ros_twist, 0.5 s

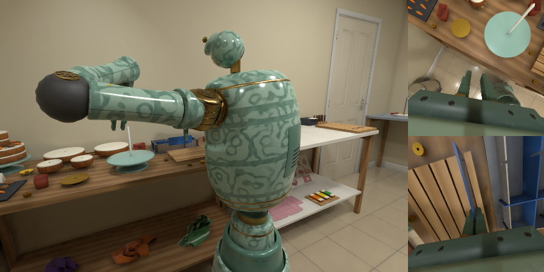R 518 -197 936, 1 0 -100, 86 -51 0, 2. L 411 305 1107, 40 0 -92, -24 -97 -10, 22. Base. Camera -253 689 1222, 57 -79 -22, -82 -57 -3

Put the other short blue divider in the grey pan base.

right_twist: {linear: {x: 0.148, y: 0.016, z: 0.060}, angular: {x: -0.01, y: 0.02, z: -1.65}}
right_gripper: {position: 0.000}
left_twist: {linear: {x: 0.000, y: 0.000, z: 0.000}, angular: {x: 0.00, y: 0.00, z: 0.00}}
left_gripper: {position: 0.022}
cmd_vel: {linear: {x: 0.000, y: 0.000}, angular: {z: 0.000}}
